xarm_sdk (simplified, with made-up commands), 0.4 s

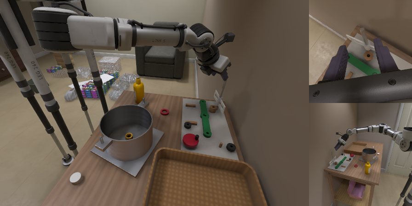R 858 184 207, 32 63 -71, 89 -45 0, 44. Base. Camera 901 -421 463, -40 70 -59, 87 50 0
arm.set_servo_cartesian([857.5, 184.1, 206.5, 179.9, -45.0, 63.1])
arm.set_gripper_position(336)
base.move(0.0, 0.0, 0.0)

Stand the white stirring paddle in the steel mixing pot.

arm.set_servo_cartesian([865.4, 190.9, 196.0, 179.8, -45.0, 63.2])
arm.set_gripper_position(274)
